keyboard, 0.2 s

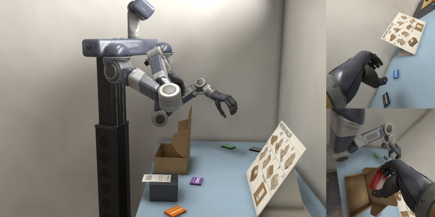R 43 285 1724, 0 100 -1, 76 0 64, 65, tips 15 5 125, 21 86 126, 4 84 126, -12 81 122, -27 84 109. L 345 399 1831, 39 89 -24, -54 44 72, 41, tips 15 -19 124, 21 -75 125, 4 -74 126, -13 -75 122, -27 -77 109. Base. Camera 1486, 0 20 98, 100 1 0

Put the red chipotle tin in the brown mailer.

R> a14 f14 w22 x15 L> w1
